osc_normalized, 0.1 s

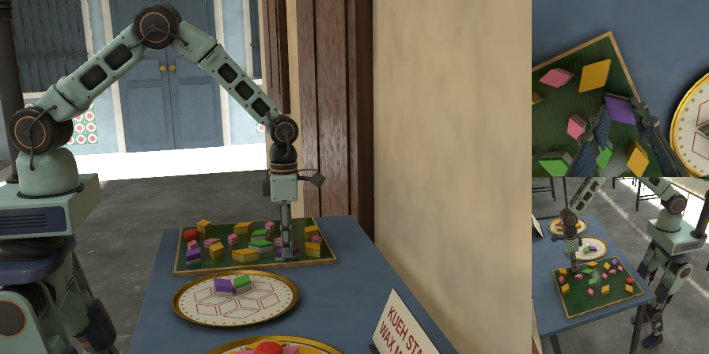R 572 -27 42, 0 -1 -100, -10 -99 1, 34. Base. Camera 489 -1303 524, 3 97 -24, 100 -5 -5

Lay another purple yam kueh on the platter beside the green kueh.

[0.000, 0.000, 0.037, 0.000, 0.000, 0.000, 0.52, 0.000, 0.000, 0.000]
